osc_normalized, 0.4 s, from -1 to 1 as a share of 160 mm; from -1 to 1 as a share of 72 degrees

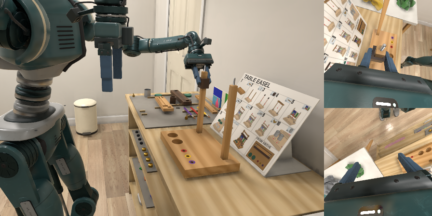R 302 -265 353, 0 0 -100, 0 100 0, 110. L 580 172 258, 19 -69 -70, -96 -27 0, 34. Base. Camera 411 -822 483, 1 94 -33, 100 1 4

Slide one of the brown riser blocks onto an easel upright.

[0.000, 0.000, 0.000, 0.000, 0.000, 0.000, -1.00, 0.001, -0.001, -0.367, -0.001, 0.000, 0.006, 1.00, 0.000, 0.000, 0.000]
